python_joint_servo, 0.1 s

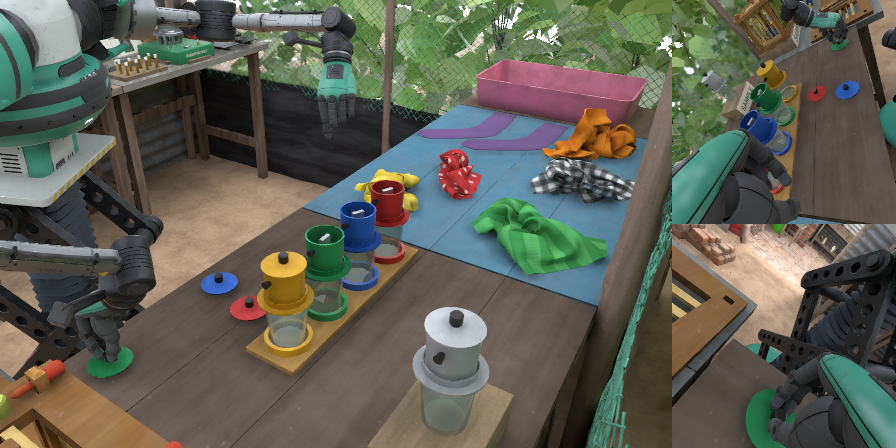R joints 32 81 -68 120 96 -75 -118, 194 -288 30, 0 -2 -100, -85 52 -1, 8, tips 15 35 124, 24 57 125, 6 59 125, -10 40 61, -21 39 55. L joints 73 52 -67 85 110 -77 -63, 507 196 221, 0 0 -100, 0 100 0, 5, tips 15 -32 124, 15 -61 125, 6 -44 74, -10 -40 66, -21 -39 60. Torso joints 295. Base. Camera 610 -924 649, -7 86 -51, 100 7 -1
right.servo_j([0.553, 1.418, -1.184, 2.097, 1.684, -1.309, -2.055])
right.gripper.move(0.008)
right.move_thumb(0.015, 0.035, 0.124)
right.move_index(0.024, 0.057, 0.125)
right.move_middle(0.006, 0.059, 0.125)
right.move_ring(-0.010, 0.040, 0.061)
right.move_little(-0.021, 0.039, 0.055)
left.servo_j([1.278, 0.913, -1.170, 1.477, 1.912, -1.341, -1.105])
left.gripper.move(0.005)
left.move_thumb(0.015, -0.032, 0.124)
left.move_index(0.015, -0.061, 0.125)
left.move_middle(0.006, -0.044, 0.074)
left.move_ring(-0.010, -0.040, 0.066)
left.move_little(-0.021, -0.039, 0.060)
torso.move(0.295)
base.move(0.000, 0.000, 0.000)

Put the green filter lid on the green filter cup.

right.servo_j([0.565, 1.489, -1.153, 2.154, 1.760, -1.281, -1.989])
right.gripper.move(0.000)
right.move_thumb(0.016, 0.044, 0.122)
right.move_index(0.023, 0.053, 0.124)
right.move_middle(0.006, 0.054, 0.124)
right.move_ring(-0.010, 0.040, 0.058)
right.move_little(-0.021, 0.040, 0.053)
left.servo_j([1.278, 0.914, -1.170, 1.478, 1.912, -1.341, -1.105])
left.move_thumb(0.015, -0.033, 0.124)
left.move_index(0.015, -0.062, 0.125)
